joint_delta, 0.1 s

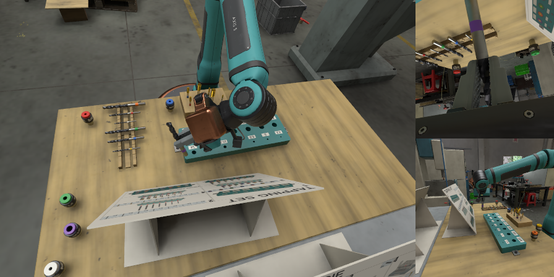R joints 21 -8 114 -45 83 106, 460 -317 145, -32 -63 -70, 89 -45 0, 12. Camera 751 -438 627, -46 33 -83, 45 89 11

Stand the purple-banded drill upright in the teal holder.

R411507538399611614488
